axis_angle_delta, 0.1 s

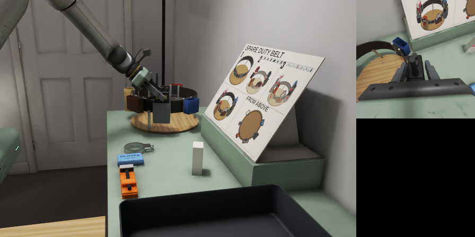R 643 176 164, 74 -18 -64, -26 -96 -3, 48. Camera 448 -888 434, 22 92 -32, 97 -23 2

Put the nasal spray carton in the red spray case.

position: 0.0 0.0 0.6
